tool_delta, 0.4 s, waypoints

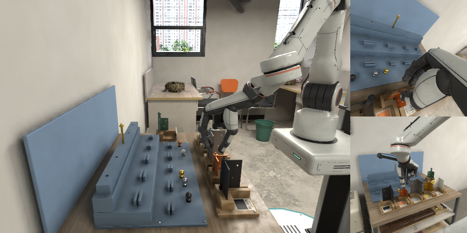R 130 280 614, -8 100 3, -75 -8 65, 24, tips 21 44 177, 34 90 178, 8 90 178, -14 57 84, -31 57 76. Base. Camera 359, 0 29 96, 100 0 0

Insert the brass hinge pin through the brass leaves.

R568608465504503449502t500499500i500500500m501501500r500500509l501499507 B500500500
